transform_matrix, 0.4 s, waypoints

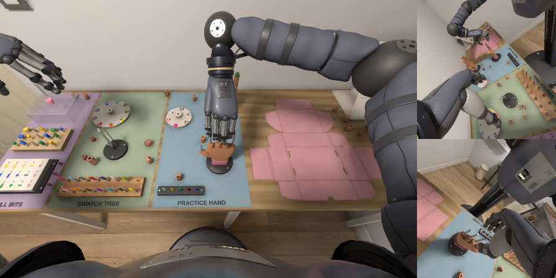R 413 -44 215, 1 3 -100, -100 -7 -1, 40, tips 15 20 124, 21 74 125, 3 74 125, -12 75 121, -28 77 110. L 439 410 323, 0 0 -100, -9 100 0, 96, tips 15 12 123, 21 -106 124, 4 -106 125, -13 -107 122, -28 -104 102. Base. Head 0 56. Camera 121 0 590, 56 0 -83, 0 -100 0
right matrix: 0.070 -0.998 0.008 0.413 -0.997 -0.070 0.030 -0.044 -0.029 -0.010 -1.000 0.215; gripper: 0.040; thumb: 0.015 0.020 0.124; index: 0.021 0.074 0.125; middle: 0.003 0.074 0.125; ring: -0.012 0.075 0.121; little: -0.028 0.077 0.110
left matrix: -0.996 -0.085 0.000 0.439 -0.085 0.996 -0.001 0.410 0.000 -0.001 -1.000 0.323; gripper: 0.096; thumb: 0.015 0.012 0.123; index: 0.021 -0.106 0.124; middle: 0.004 -0.106 0.125; ring: -0.013 -0.107 0.122; little: -0.028 -0.104 0.102
base: 0.000 0.000 0.000
head: -0.002 0.978

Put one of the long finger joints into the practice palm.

right matrix: 0.070 -0.998 0.007 0.413 -0.997 -0.069 0.030 -0.044 -0.029 -0.009 -1.000 0.215; gripper: 0.050; thumb: 0.015 0.012 0.126; index: 0.022 0.083 0.127; middle: 0.004 0.079 0.126; ring: -0.012 0.069 0.119; little: -0.028 0.075 0.110
left matrix: -0.996 -0.085 0.000 0.440 -0.085 0.996 -0.001 0.410 0.000 -0.001 -1.000 0.323
